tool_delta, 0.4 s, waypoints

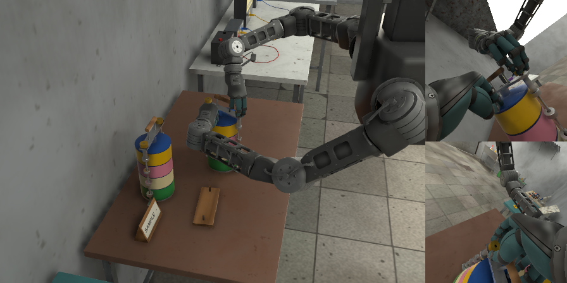R 86 849 1381, -1 100 0, 12 0 -99, 19, tips 15 30 124, 24 65 125, 6 64 125, -10 40 62. L -4 889 1385, 12 73 67, -13 68 -72, 0, tips 15 -46 120, 24 -49 125, 6 -51 126, -10 -41 63. Base. Camera 1125, -1 58 81, 100 1 0

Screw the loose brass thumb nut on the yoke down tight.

R503501500501500583485t502517495i499491498m500491498r500501496 L504511511498501499500t500504502i499504498m499506498r500500499 B500500500
